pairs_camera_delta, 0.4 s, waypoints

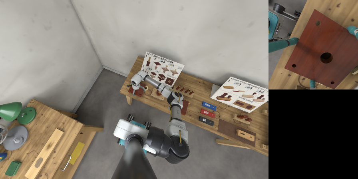R 19 18 1215, 0 36 93, 41 -85 33, 145, tips 0 -45 199, 84 46 199, -84 47 199. Base. Camera 1983, 0 -36 -93

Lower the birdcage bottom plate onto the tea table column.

position x=+18 y=-26 z=-84 grip=-15 thumb thumb_x=+0 thumb_y=+24 thumb_z=-4 index index_x=-41 index_y=-18 index_z=+8 middle middle_x=+42 middle_y=-20 middle_z=+8 | base forward=+0 left=+0 turn_left=+0.0
